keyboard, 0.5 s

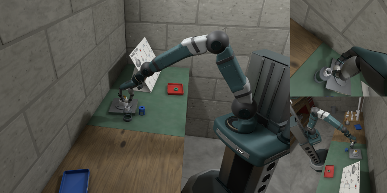R -107 684 1086, -4 100 1, -94 -4 34, 17, tips 15 31 124, 21 63 125, 4 63 125. Base. Camera 1572, 0 52 85, 100 0 0

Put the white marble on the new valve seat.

> a22 r2 w83 e6 x15 thumb 0 -2 1 index 0 1 0
